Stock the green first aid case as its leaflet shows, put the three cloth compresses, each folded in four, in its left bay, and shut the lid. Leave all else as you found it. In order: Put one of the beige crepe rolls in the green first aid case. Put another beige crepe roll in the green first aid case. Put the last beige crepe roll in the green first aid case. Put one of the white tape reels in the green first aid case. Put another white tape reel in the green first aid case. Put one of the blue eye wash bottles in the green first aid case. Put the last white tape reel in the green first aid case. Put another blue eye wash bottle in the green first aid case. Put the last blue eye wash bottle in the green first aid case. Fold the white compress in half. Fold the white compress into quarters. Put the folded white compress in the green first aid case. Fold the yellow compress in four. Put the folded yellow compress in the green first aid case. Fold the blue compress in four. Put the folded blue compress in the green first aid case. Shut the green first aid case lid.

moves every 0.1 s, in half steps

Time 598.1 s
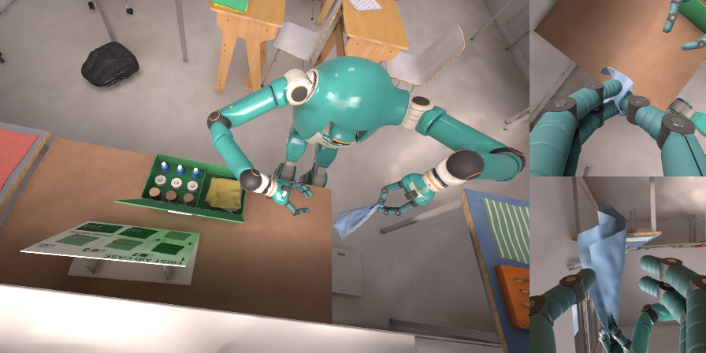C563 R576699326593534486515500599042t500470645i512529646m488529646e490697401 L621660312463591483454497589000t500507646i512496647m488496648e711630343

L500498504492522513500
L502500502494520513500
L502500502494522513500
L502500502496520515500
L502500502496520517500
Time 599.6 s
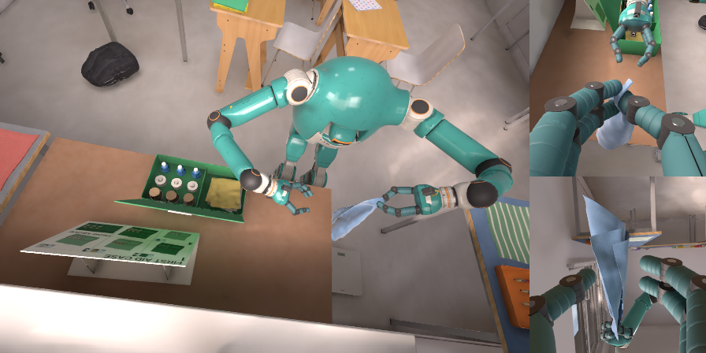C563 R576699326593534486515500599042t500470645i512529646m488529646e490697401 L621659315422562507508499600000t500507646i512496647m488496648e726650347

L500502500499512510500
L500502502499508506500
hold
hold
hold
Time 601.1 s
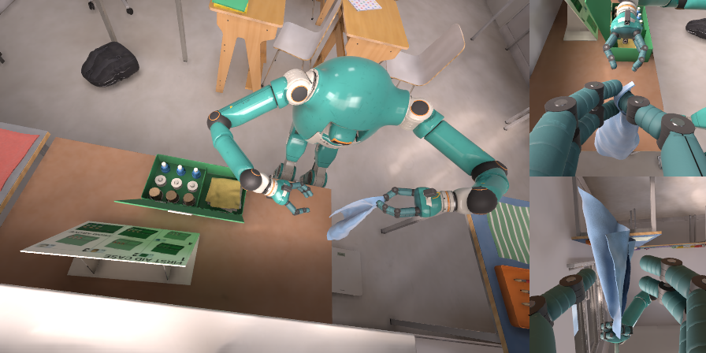C563 R576699326593534486515500599042t500470645i512529646m488529646e490697401 L621659315419557512515500599000t500507646i512496647m488496648e726653346

hold
hold
hold
hold
hold
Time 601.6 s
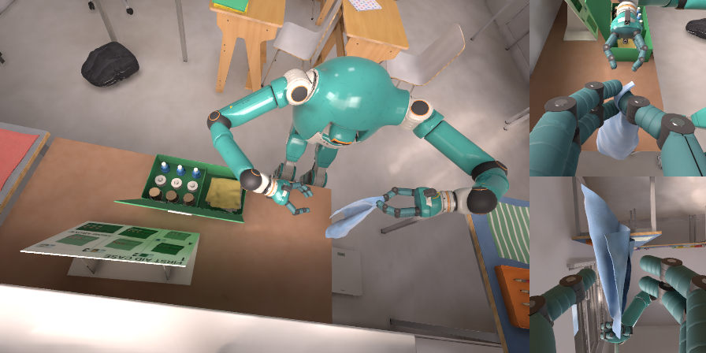C563 R576699326593534486515500599042t500470645i512529646m488529646e490697401 L621659315419557512515500599000t500507646i512496647m488496648e726653346

hold
hold
hold
hold
hold
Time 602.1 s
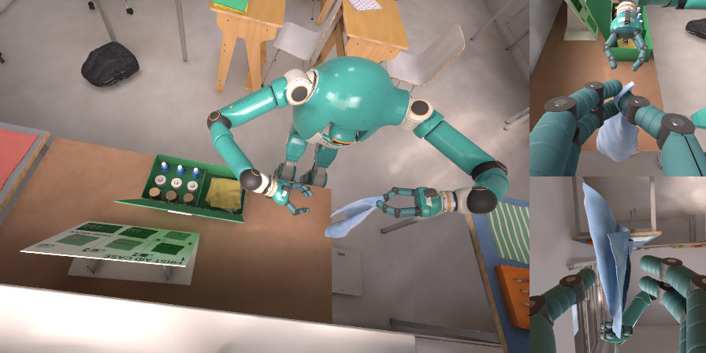C563 R576699326593534486515500599042t500470645i512529646m488529646e490697401 L621659315419557512515500599000t500507646i512496647m488496648e726653346

hold
hold
hold
hold
hold
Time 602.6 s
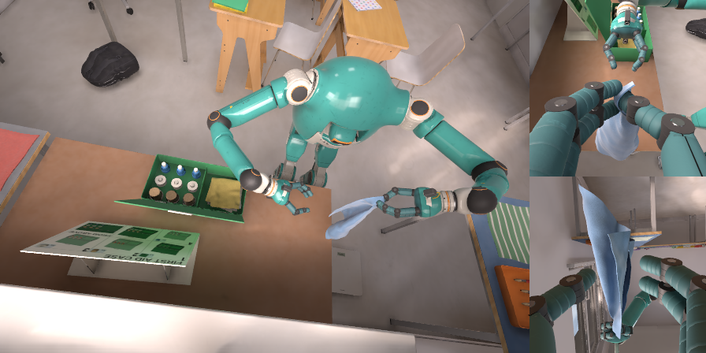C563 R576699326593534486515500599042t500470645i512529646m488529646e490697401 L621659315419557512515500599000t500507646i512496647m488496648e726653346

hold
hold
hold
hold
hold
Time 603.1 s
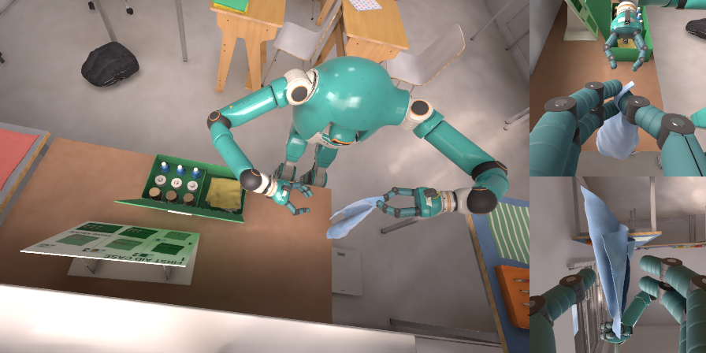C563 R576699326593534486515500599042t500470645i512529646m488529646e490697401 L621659315419557512515500599000t500507646i512496647m488496648e726653346

R502500500e498492498 L500498498500500502500
R506500499 L500498498500500504500
R510500501 L502500498501500508500
R514502502500502500500 L501500496503500510500
R518502502500504500500 L501498494503500512500
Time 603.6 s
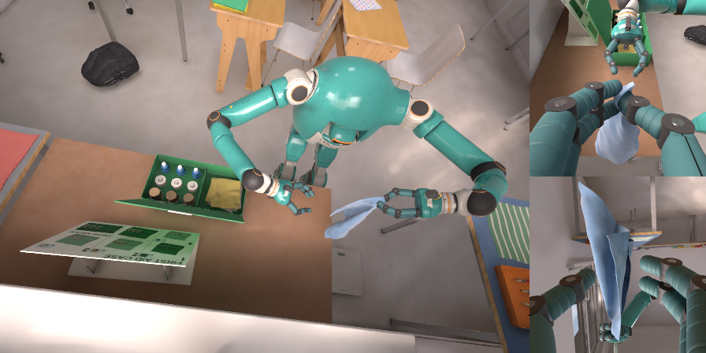C563 R578699327593534486515500599042t500470645i512529646m488529646e490697400 L621658314416553513515500599000t500507646i512496647m488496648e727654347

R518504500500504500500 L501500494502500514500
R518504500 L501500496502500514500e509510507
R520502500500504500500 L501498496502500514500
R520502502 L501498494502500514500
R520502502500504500500 L501500494502500514500
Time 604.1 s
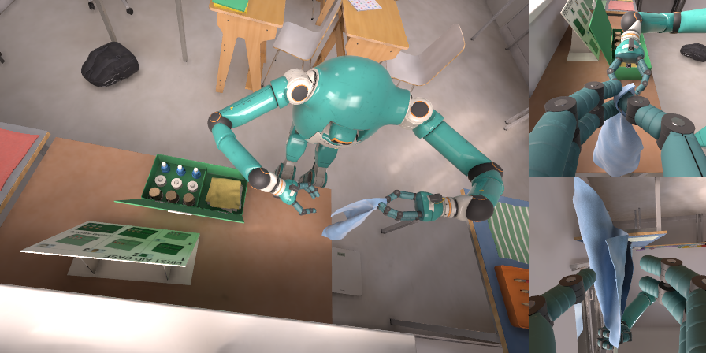C563 R583700327592534483518500598042t500470645i512529646m488529646e491697400 L621658313410542514515500599000t500507646i512496647m488496648e729659348

R518502500 L501498494502500514500
R518502500500504500500 L501498494504500514500
R520502502 L501500494504500514500
R520502502500502500500 L501500496502500514500
R518504500500504500500 L501498496502500514500
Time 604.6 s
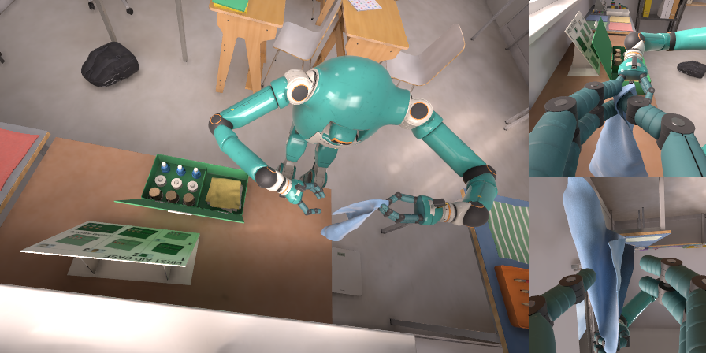C563 R589701327592534480521500598042t500470645i512529646m488529646e492698398 L622657311405529514515500599000t500507646i512496647m488496648e730664349

R518502500500504500500 L501498494502500514500
R518502502 L501500494502498514500
R516502500500502500500e499494492 L500498496501498512500
R512502501 L500500498501500508500
R506500499500502502500 L500500498501500506500
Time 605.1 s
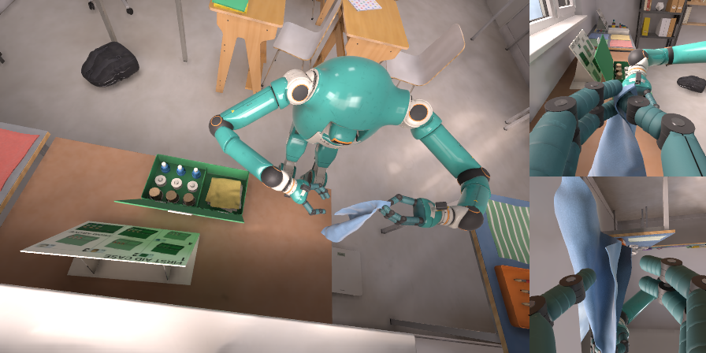C563 R593701327591534478524500597042t500470645i512529646m488529646e492698396 L622657310403518514514500599000t500507646i512496647m488496648e731670350

hold
R500500500
hold
hold
hold
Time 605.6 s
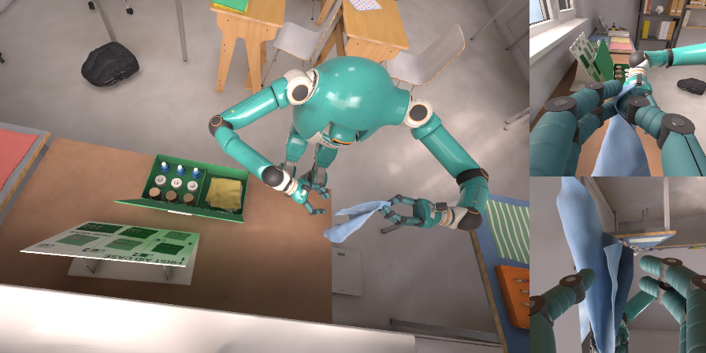C563 R593701327591535477524500597042t500470645i512529646m488529646e492697396 L622656310402517514514500599000t500507646i512496647m488496648e731671350

hold
hold
hold
hold
hold
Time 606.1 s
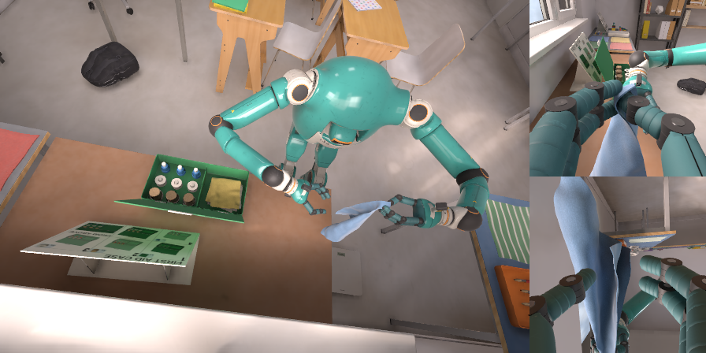C563 R593701327591535477524500597042t500470645i512529646m488529646e492697396 L622656310402517514514500599000t500507646i512496647m488496648e731671350

hold
hold
hold
hold
hold
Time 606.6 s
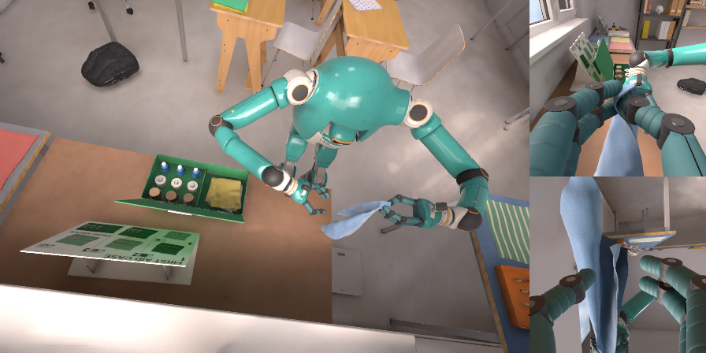C563 R593701327591535477524500597042t500470645i512529646m488529646e492697396 L622656310402517514514500599000t500507646i512496647m488496648e731671350

hold
hold
R504500500
R508502497t500504500i500497500m500497500
R515502494t500503500
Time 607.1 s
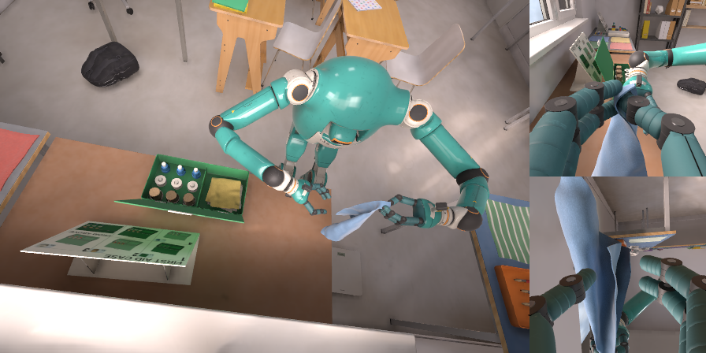C563 R594702327591535477524500597041t500470645i512529646m488529646e493697395 L622656310402517514514500599000t500507646i512496647m488496648e731671350

R521500491i500498500m500498500
R525500491t500505499i500496499m500495499
R527500491t500500501i500499500m500499500
R529502490t500499500
R529502490m500502501
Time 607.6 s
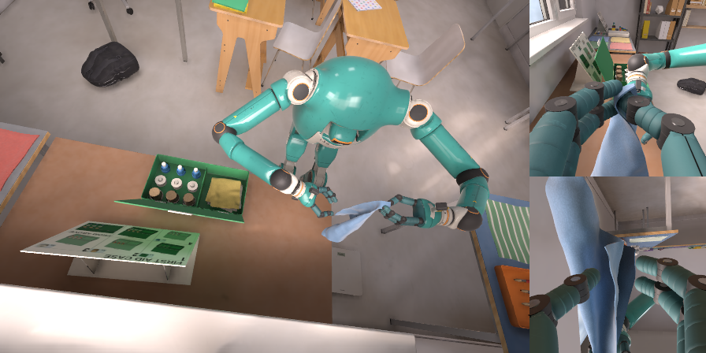C563 R601702324591535478524500597034t500474646i512526646m488525646e496699390 L622656310402517514514500599000t500507646i512496647m488496648e731671350

R529506492t500499500
R527506493m500501500
R527508493
R528508495
R526510495
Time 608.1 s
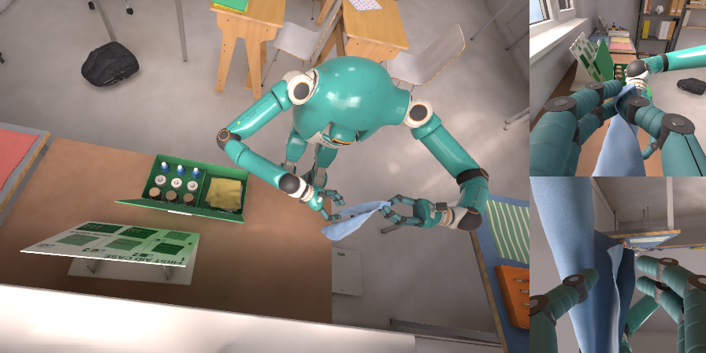C563 R609703323591535478524500597036t500473646i512526646m488526646e501701384 L622656310402517514514500599000t500507646i512496647m488496648e731671350

R524508495
R518506498
R510504499
R504502500
hold
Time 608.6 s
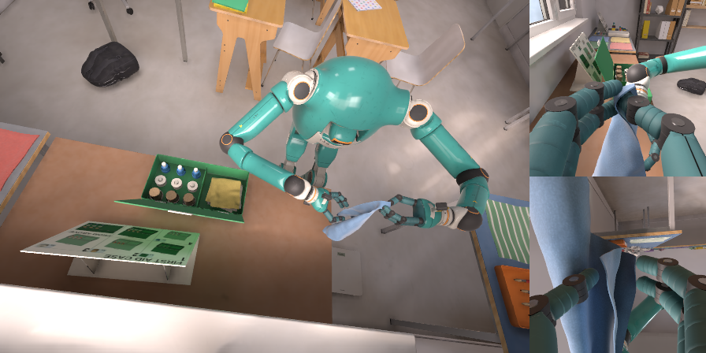C563 R613705322591535478524500597036t500473646i512526646m488526646e504703382 L622656310402517514514500599000t500507646i512496647m488496648e731671350

hold
hold
hold
hold
hold
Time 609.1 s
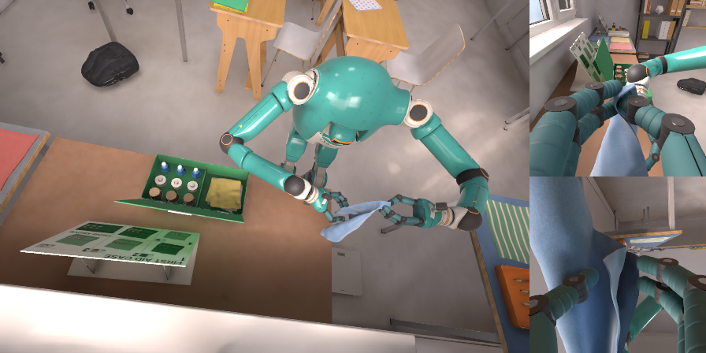C563 R613705322591535478524500597036t500473646i512526646m488526646e504702382 L622656310402517514514500599000t500507646i512496647m488496648e731671350

hold
hold
hold
hold
hold
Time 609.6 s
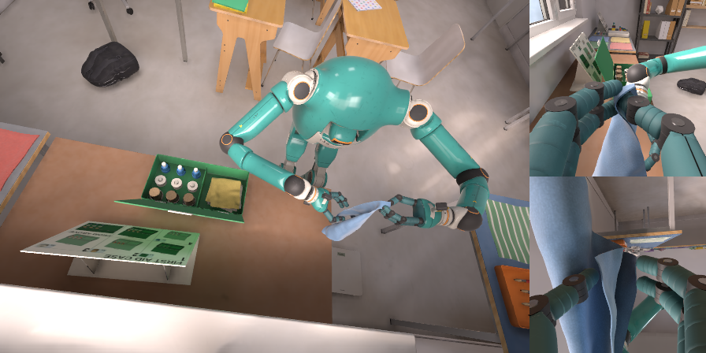C563 R613705322591535478524500597036t500473646i512526646m488526646e504702382 L622656310402517514514500599000t500507646i512496647m488496648e731671350

hold
hold
hold
hold
hold
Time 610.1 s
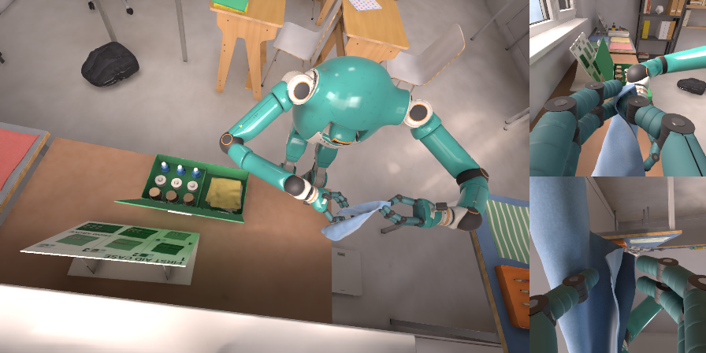C563 R613705322591535478524500597036t500473646i512526646m488526646e504702382 L622656310402517514514500599000t500507646i512496647m488496648e731671350

hold
hold
hold
hold
hold
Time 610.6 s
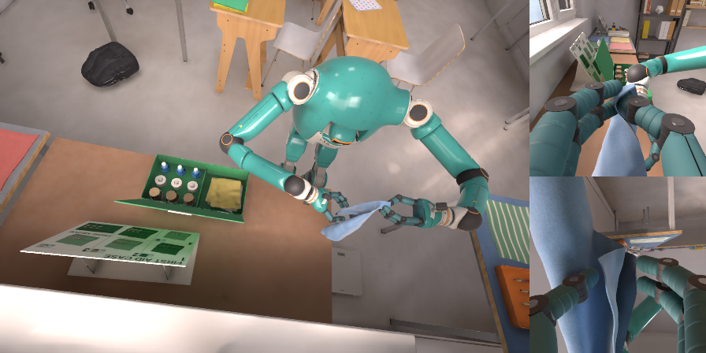C563 R613705322591535478524500597036t500473646i512526646m488526646e504702382 L622656310402517514514500599000t500507646i512496647m488496648e731671350

hold
hold
hold
hold
hold
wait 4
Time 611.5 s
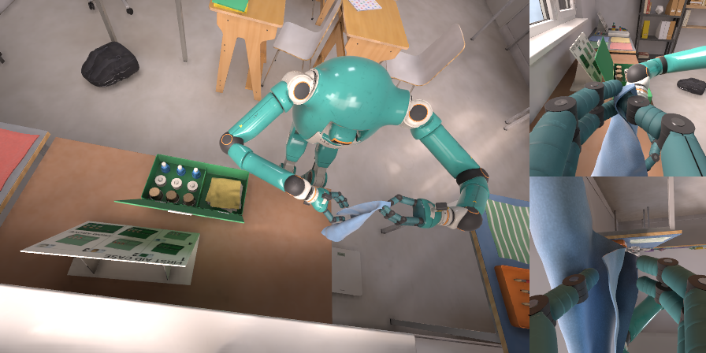C563 R613705322591535478524500597036t500473646i512526646m488526646e504702382 L622656310402517514514500599000t500507646i512496647m488496648e731671350

hold
hold
hold
hold
hold
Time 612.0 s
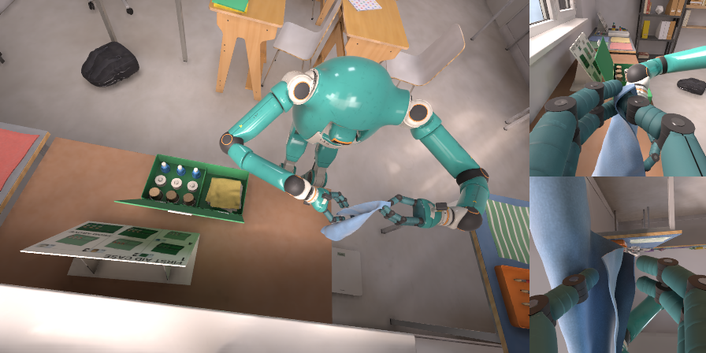C563 R613705322591535478524500597036t500473646i512526646m488526646e504702382 L622656310402517514514500599000t500507646i512496647m488496648e731671350

hold
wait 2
Rt500505500i500496500m500495500
hold
Rt500505500i500496500
Rt500505500i500496500m500495500
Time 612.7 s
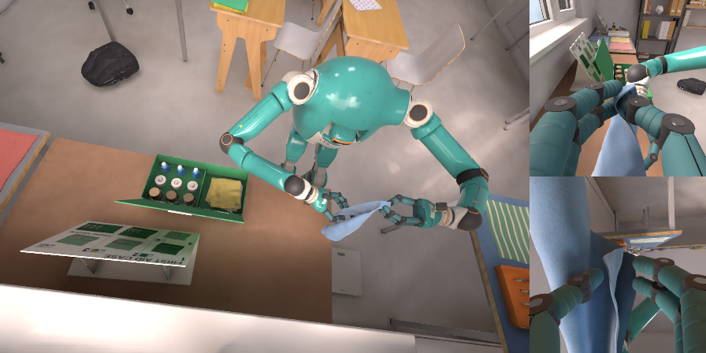C563 R613705322591535478524500597027t500478645i512522646m488522646e504702382 L622656310402517514514500599000t500507646i512496647m488496648e731671350

Rt500505500i500496500m500495500
Rt500505500i500496500
Rt500505500i500496500m500495500
Rt500505500i500496500m500495500
Rt500505500i500496500m500495500
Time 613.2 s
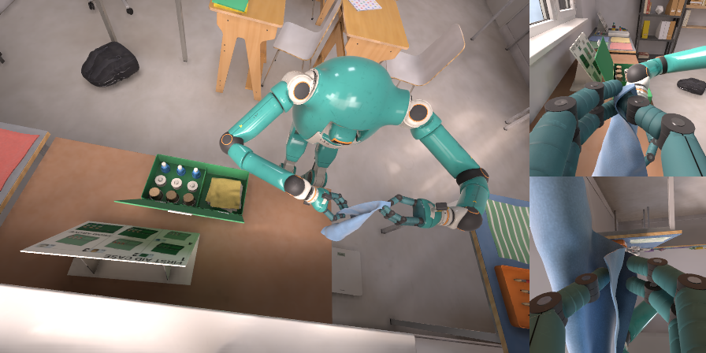C563 R613705322591535478524500597013t500485645i512516646m488515647e504702382 L622656310402517514514500599000t500507646i512496647m488496648e731671350

Rt500505500i500496500m500495500
Rt500505500i500496500m500495500
Rt500505500i500496500m500495500
Rt500505500i500496500m500495500
Rt500504500i500496500m500495500
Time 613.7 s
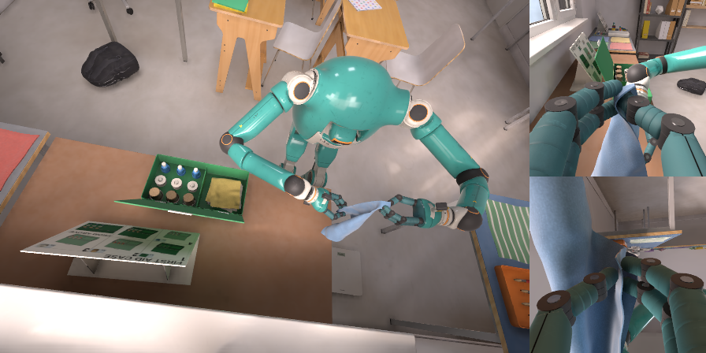C563 R613705322591535478524500597000t500493646i512511646m488508647e504702382 L622656310402517514514500599000t500507646i512496647m488496648e731671350

Rt500505500i500496500m500495500
Rt500505500i500496500m500495500
Ri500496500m500494499
Rt500503499i500495500m500493499
Rt500502499i500494500m500496499
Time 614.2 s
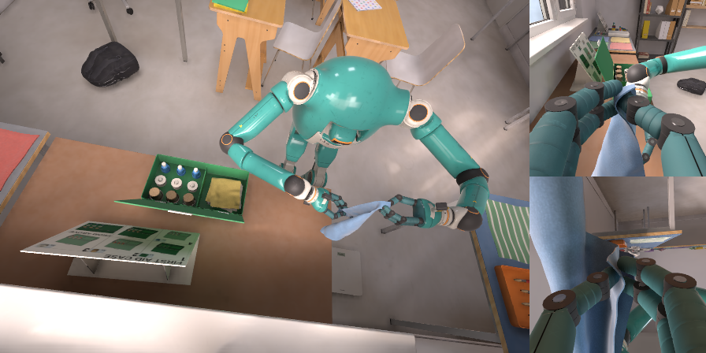C563 R613705322591535478524500597000t500493647i512507647m488506648e504702382 L622656310402517514514500599000t500507646i512496647m488496648e731671350

Ri500493499
Rt500505498i500498499m500495498
Rt500509497i500496498m500492497
Rt500512495i500493497m500490496
Rt500512494i500492496m500489495
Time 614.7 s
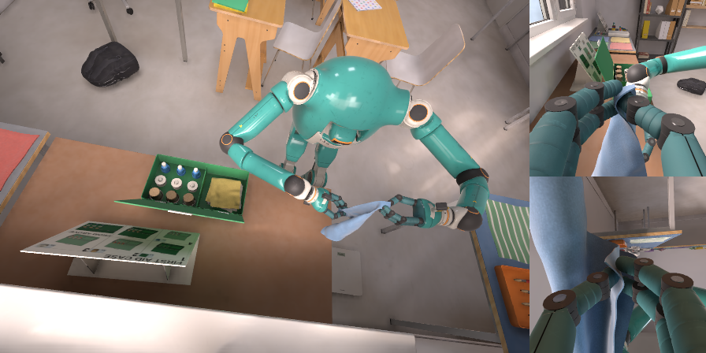C563 R613705322591535478524500597000t500494647i512506648m488505648e504702382 L622656310402517514514500599000t500507646i512496647m488496648e731671350

hold
hold
hold
hold
hold
hold
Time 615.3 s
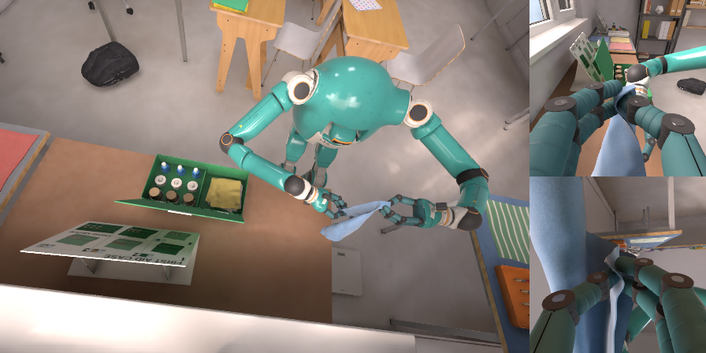C563 R613705322591535478524500597000t500494647i512506647m488505648e504702382 L622656310402517514514500599000t500507646i512496647m488496648e731671350

hold
hold
hold
hold
hold
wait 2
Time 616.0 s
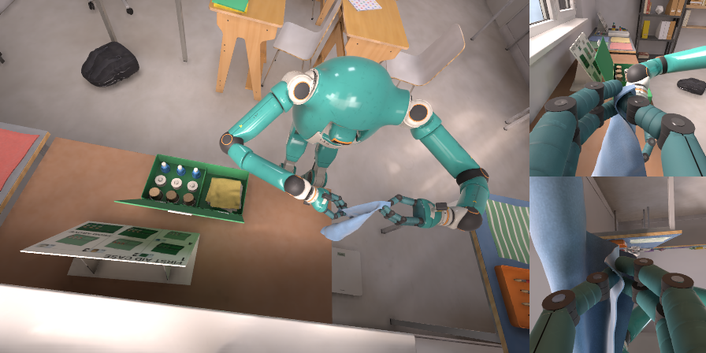C563 R613705322591535478524500597000t500494647i512506647m488505648e504702382 L622656310402517514514500599000t500507646i512496647m488496648e731671350

hold
hold
R496498499500500502500 L500502498
R492496497501500506500 L502506498502500500500
R485492494503500512500 L504510498
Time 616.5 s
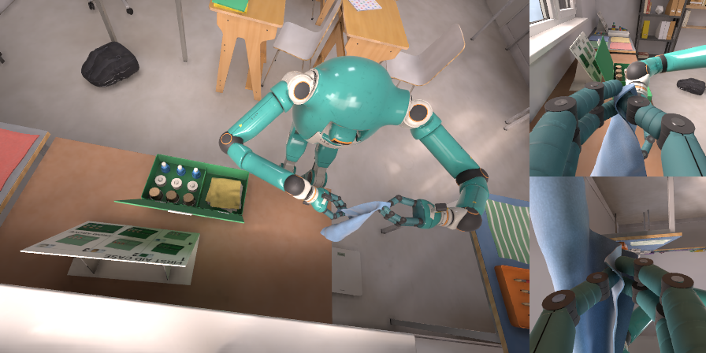C563 R612704322590538478524500597000t500494647i512506647m488505648e503701382 L622657309402517514514499599000t500507646i512496647m488496648e731671350

R481490490504498516500 L505514495502498500500
R476488487504496518500e491456477 L505518493504496500500
R474486487504496520500 L505520493504496498500
R472486487505498522500 L505520493504496498500
R474486489505498522500 L505520493504496500500
